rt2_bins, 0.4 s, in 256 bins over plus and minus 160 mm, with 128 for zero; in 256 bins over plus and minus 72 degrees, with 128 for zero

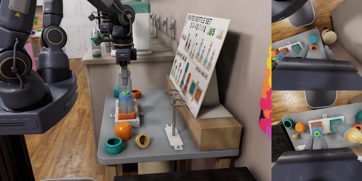R 398 -88 171, -1 0 -100, 0 100 0, 23. L 325 219 232, 0 0 -100, 34 94 -1, 55. Base. Camera 440 -873 432, 0 93 -36, 100 -1 -3

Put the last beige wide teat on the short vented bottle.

0 128 125 128 128 129 131 125 128 128 128 128 128 128 129 128 128 128
